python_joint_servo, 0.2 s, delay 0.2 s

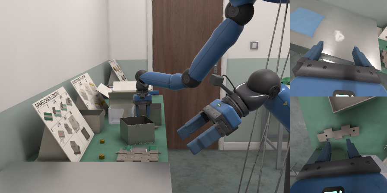R joints 55 32 62 0 -93 37, 393 -659 74, 0 -1 -100, 100 -2 0, 48. L joints 22 -12 137 24 -75 156, 485 287 266, 81 -9 -57, -11 -99 0, 94. Torso joints 791. Base. Camera 739 944 512, -22 -96 -19, -97 22 -1
right.servo_j([0.954, 0.555, 1.075, -0.006, -1.626, 0.641])
right.gripper.move(0.048)
left.servo_j([0.390, -0.211, 2.393, 0.418, -1.309, 2.726])
left.gripper.move(0.094)
torso.move(0.791)
base.move(0.000, 0.000, 0.000)

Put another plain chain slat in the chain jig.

right.servo_j([0.964, 0.580, 0.986, -0.004, -1.560, 0.622])
left.servo_j([0.388, -0.212, 2.394, 0.416, -1.308, 2.727])
